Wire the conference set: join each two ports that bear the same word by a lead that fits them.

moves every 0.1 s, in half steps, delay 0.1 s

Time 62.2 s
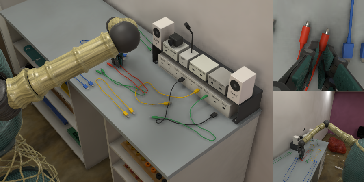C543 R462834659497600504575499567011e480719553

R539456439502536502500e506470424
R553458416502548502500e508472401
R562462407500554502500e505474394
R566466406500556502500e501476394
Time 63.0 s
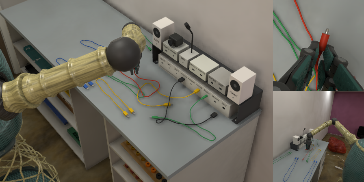C543 R486820624500600508600500502011e480709515

R583498413500554500500e493504418
R585500415502554498500e492508424
R585502415502552498500e490510429
R588502417500552500500e490510439
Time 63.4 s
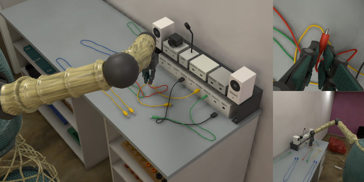C543 R504819605504600509592500462011e478710496

R593502424500550500500e492512453
R598502445500544498500e498512476
R602506469500536498500e507512505
R591520497500528498500e516514536
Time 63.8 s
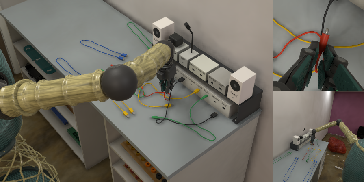C543 R525820590506599508573501432011e477713485

R572532521500524498500e519514554
R547530527499518496500e517510552
R528522522499510496500
R512510512500504498500
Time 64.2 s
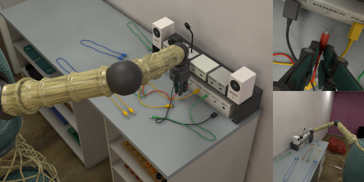C543 R539826593508599506561500421011e480716494

R501502506
hold
hold
hold
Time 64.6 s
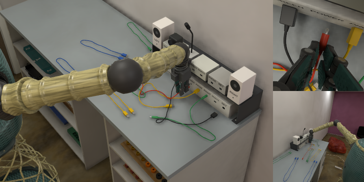C543 R540827594508599506560500420011e481717496

hold
hold
R498500502
hold
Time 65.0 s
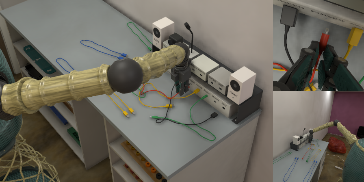C543 R540827594508599506561500420011e481717496

hold
hold
hold
hold
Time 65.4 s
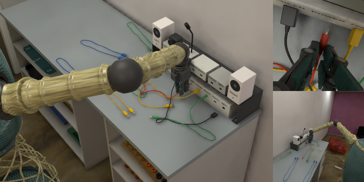C543 R540827594508599506561500420011e481717497

hold
hold
hold
hold
